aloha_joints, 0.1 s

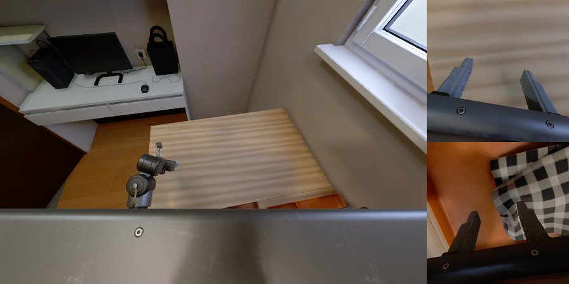R joints 6 -4 95 103 -59 -93 42, 151 -572 81, 3 -13 -99, -98 -19 -1, 54. L joints -10 0 0 118 -18 -83 8, 420 233 146, 42 -3 -91, -17 -98 -5, 70. Torso joints 943. Base. Head 0 58. Camera 119 -1 844, 53 0 -85, 0 -100 0
[-0.182, 0.006, 0.007, 2.067, -0.319, -1.447, 0.134, 0.64, 0.096, -0.068, 1.663, 1.805, -1.033, -1.621, 0.740, 0.49, 0.943, 0.000, 0.000, 0.000, 0.000, 1.014]

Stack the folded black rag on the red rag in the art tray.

[-0.182, 0.005, 0.008, 2.066, -0.319, -1.447, 0.133, 0.64, 0.054, -0.027, 1.597, 1.715, -1.005, -1.633, 0.780, 0.49, 0.943, 0.000, 0.000, 0.000, 0.000, 1.013]
